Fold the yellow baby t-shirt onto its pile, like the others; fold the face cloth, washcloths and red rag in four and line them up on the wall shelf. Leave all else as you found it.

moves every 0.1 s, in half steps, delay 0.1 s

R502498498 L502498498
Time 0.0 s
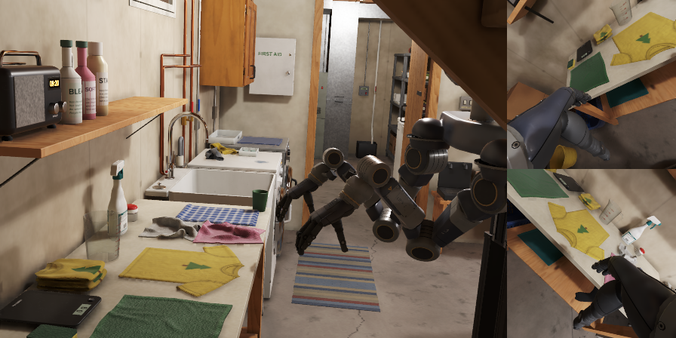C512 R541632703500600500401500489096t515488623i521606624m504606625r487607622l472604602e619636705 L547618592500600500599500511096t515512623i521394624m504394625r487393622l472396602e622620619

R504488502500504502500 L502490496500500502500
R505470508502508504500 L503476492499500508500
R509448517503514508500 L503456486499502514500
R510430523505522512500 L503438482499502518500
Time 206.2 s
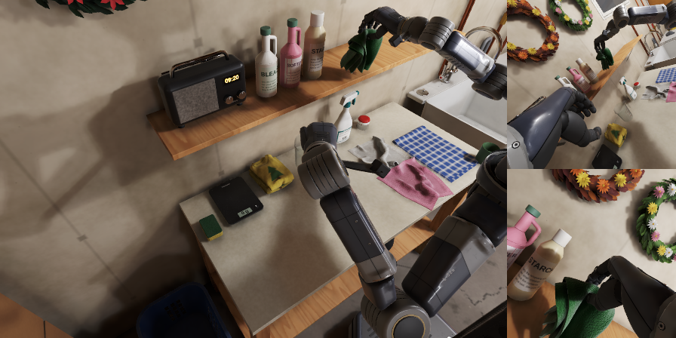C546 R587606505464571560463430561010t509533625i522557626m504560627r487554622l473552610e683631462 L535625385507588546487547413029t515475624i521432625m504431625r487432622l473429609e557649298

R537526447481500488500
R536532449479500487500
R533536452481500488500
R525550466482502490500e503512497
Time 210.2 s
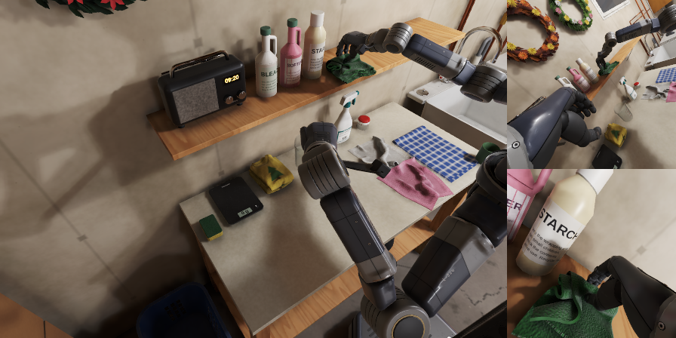C546 R576635522477589539454455576010t510532625i522556625m504559626r487552622l473552610e671630459 L535625385507588546487547413029t515475624i521432625m504431625r487432622l473429609e557649298

R487504529e480478495
R486504528503500503500
R486504528
R488504522
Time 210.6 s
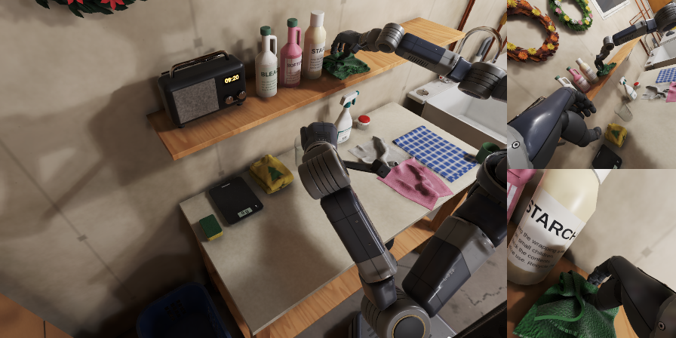C546 R572637529475588540454453575010t510532625i522556625m504559626r487552622l473552610e667627458 L535625385507588546487547413029t515475624i521432625m504431625r487432622l473429609e557649298

R495504514501500501500
R499502507
hold
R504500501
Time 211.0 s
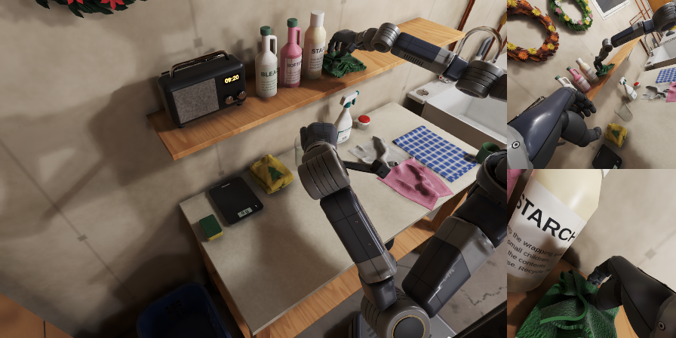C546 R570637532475588541454452575010t510532625i522556625m504559626r487552622l473552610e664625456 L535625385507588546487547413029t515475624i521432625m504431625r487432622l473429609e557649298

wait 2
R503498500i499494498
R501496501t505511497i499498499m500498498r500503500l499505500
R500494503t505500499i500507500m500505499r500511500l499510500
R500494503t505493499i500512500m500510499r500516500l500517500
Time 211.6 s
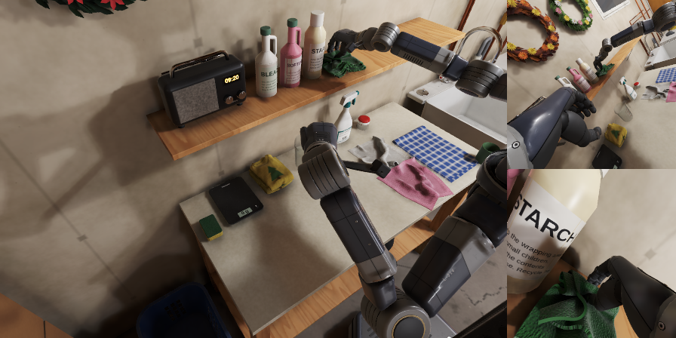C546 R570637533475588541454452575011t510532625i521557625m504559626r487553622l472553610e663624456 L535625385507588546487547413029t515475624i521432625m504431625r487432622l473429609e557649298

R500494503t504492500i500511500m500509499l500511500
R501492501t503492500i499509500m500507499r500508500l501508500
R501492501t502494500i500503500m500502500l501505500
R500492500
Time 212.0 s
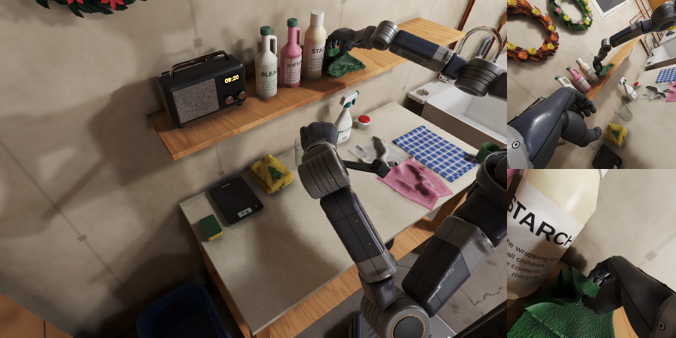C546 R569636534475588541454452575029t515526624i521570626m504570625r487569622l472568610e662622455 L535625385507588546487547413029t515475624i521432625m504431625r487432622l473429609e557649298

R501492501t501497500i500498500m500499500
R501492501
R501492501t500501500
R501494501t499502500
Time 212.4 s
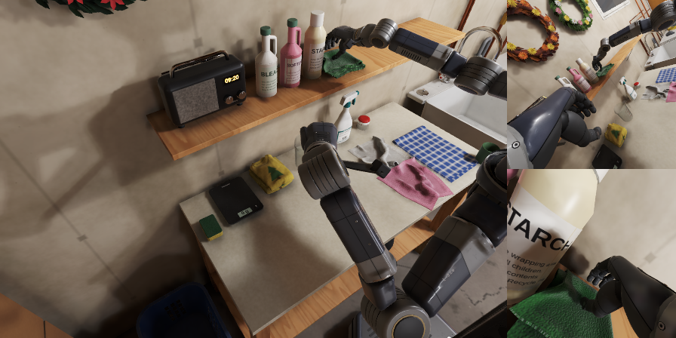C546 R568634534475588541454452575033t516522624i521569625m504570625r487570622l473572610e660621455 L535625385507588546487547413029t515475624i521432625m504431625r487432622l473429609e557649298

hold
Rt499502500
hold
hold
R511486494
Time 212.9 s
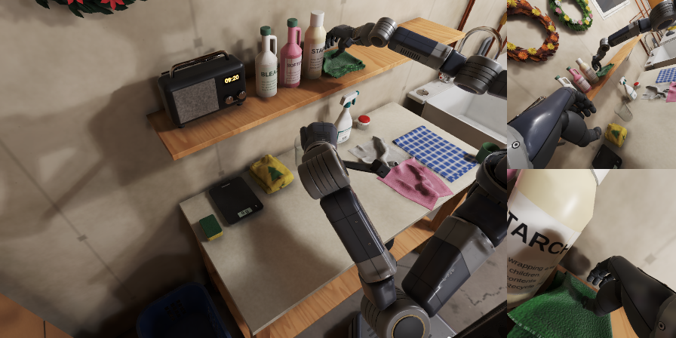C546 R568634535475588541454452575030t515524624i521569625m504570625r487570622l473572610e659620454 L535625385507588546487547413029t515475624i521432625m504431625r487432622l473429609e557649298

R518474489
R528462484501502501500
R534456480
R544458478499500499500
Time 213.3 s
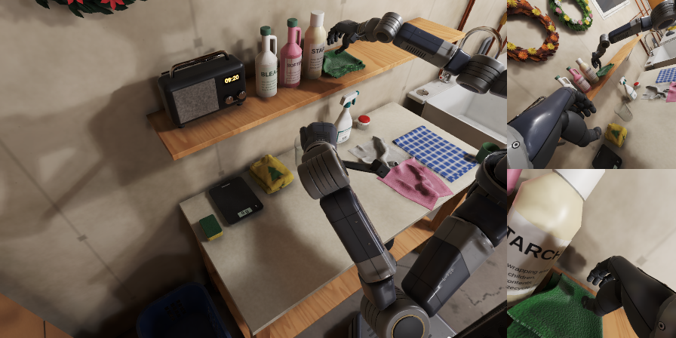C546 R571628532475587542455451575030t515524624i521569625m504570625r487570622l473572610e663620456 L535625385507588546487547413029t515475624i521432625m504431625r487432622l473429609e557649298

R553466477496500496500
R555472477494500495500
R555472477493500496500
R554472479493500496500e535492515
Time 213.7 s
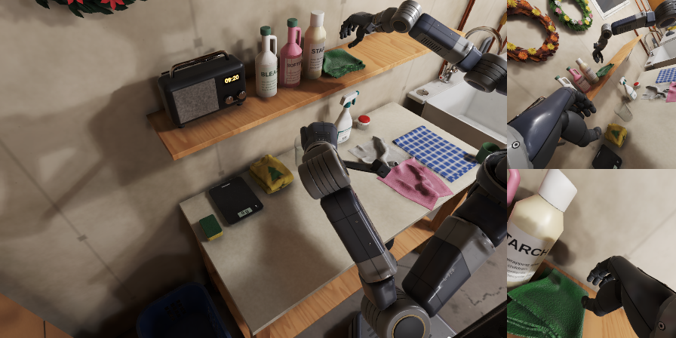C546 R582621527477589539454455576030t515524624i521569625m504570625r487570622l473572610e671622460 L535625385507588546487547413029t515475624i521432625m504431625r487432622l473429609e557649298

R553472477493500496500
R554472476493500496500
R553472477493500496500
R543476482
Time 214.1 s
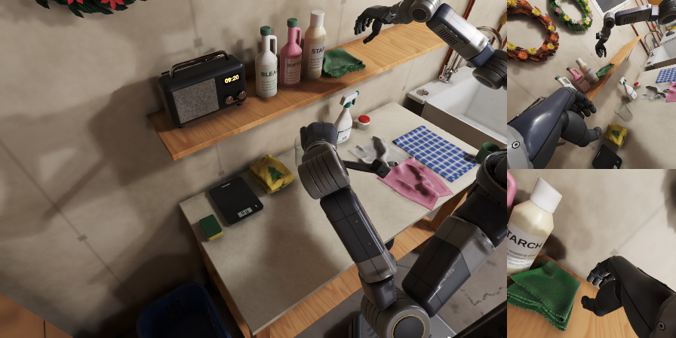C546 R593615522479592534453460579030t515524624i521569625m504570625r487570622l473572610e679621463 L535625385507588546487547413029t515475624i521432625m504431625r487432622l473429609e557649298

R533482487497500497500
R519492493
hold
hold
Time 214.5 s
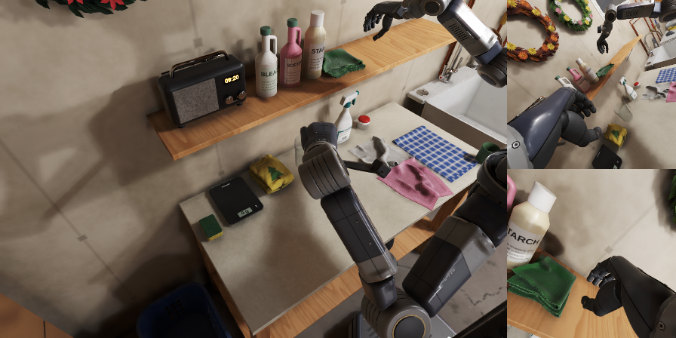C546 R598612520481592533453462579030t515524624i521569625m504570625r487570622l473572610e683620464 L535625385507588546487547413029t515475624i521432625m504431625r487432622l473429609e557649298

hold
R504498498
R499500499500498500500
R487504499
R473510500500498500500
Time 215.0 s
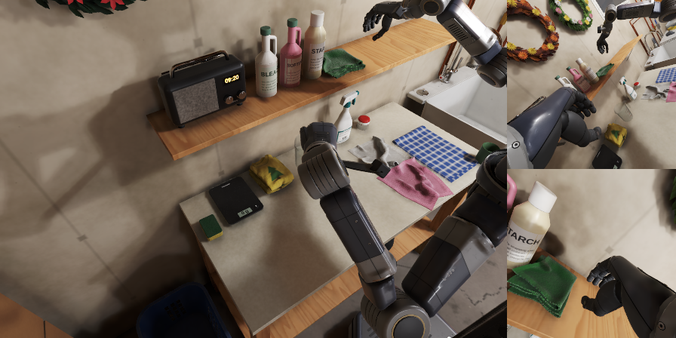C546 R598612520481593533452462579030t515524624i521569625m504570625r487570622l473572610e682620464 L535625385507588546487547413029t515475624i521432625m504431625r487432622l473429609e557649298

R459516501500496500500
R450518501
R448518501500496500500
R449518503500496503500
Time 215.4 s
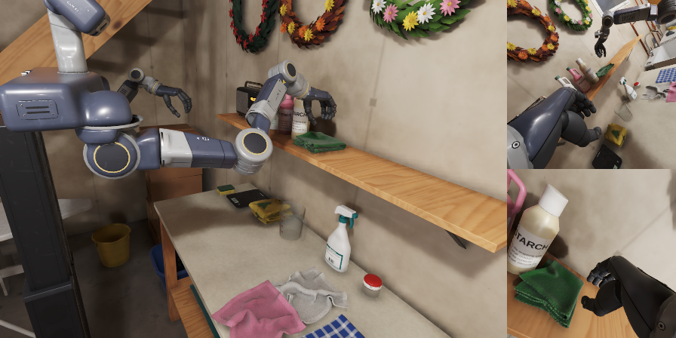C522 R559552506532593519580463548030t515524624i521569625m504570625r487570622l473572610e499556421 L426562564546588492413547516029t515475624i521432625m504431625r487432622l473429609e338585545

R503518549503496500500
R504518548500496500500
R503516549500496500500
R503518549501496498500
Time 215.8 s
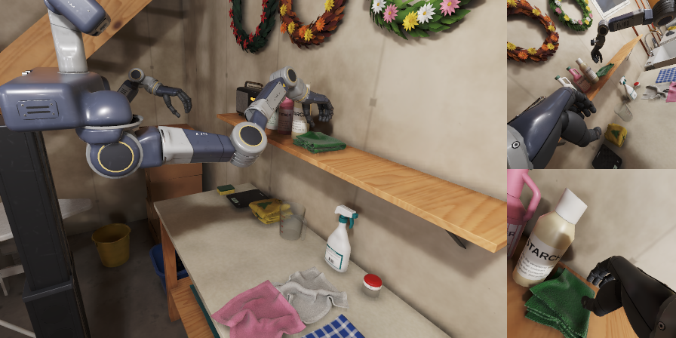C522 R560556517531593520578463550030t515524624i521569625m504570625r487570622l473572610e495554430 L426562564546588492413547516029t515475624i521432625m504431625r487432622l473429609e338585545

R503518549501496498500
R504520548501496498500
R504524545
R506534534500498500500
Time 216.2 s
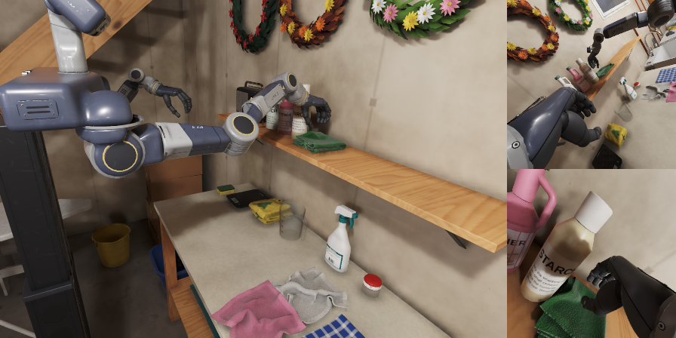C522 R562561530531593521577463552030t515524624i521569625m504570625r487570622l473572610e489550440 L426562564546588492413547516029t515475624i521432625m504431625r487432622l473429609e338585545

R503544518
R502544504
R498538496
R498524493
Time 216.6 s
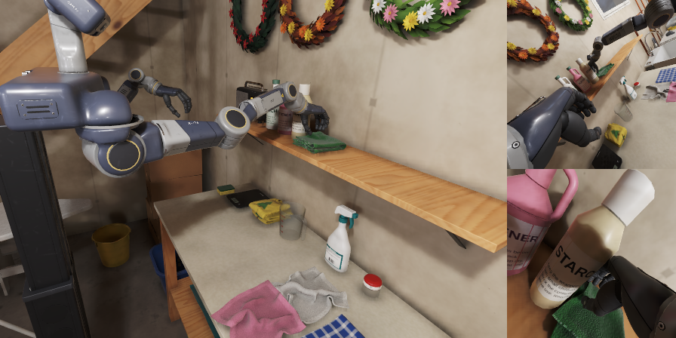C522 R563570536530593521576463553030t515524624i521569625m504570625r487570622l473572610e484549447 L425562564546588492413547516029t515475624i521432625m504431625r487432622l473429609e338585545

hold
hold
hold
hold
